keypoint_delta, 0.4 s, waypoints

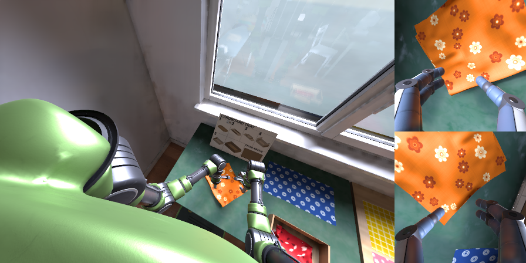R 300 940 222, -4 98 21, 14 -21 97, 57, tips 0 -38 146, 12 37 147, -12 36 147. L 128 939 247, 11 97 19, -14 21 -97, 58, tips 0 38 146, 12 -37 147, -12 -36 146. Base. Camera 1010, 0 83 56, 100 0 0

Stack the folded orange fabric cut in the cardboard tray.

R487514549521495461450512467t500500500i500500500m500500500 L496513463523497478451514483t500500500i500500500m500500500 B500500500
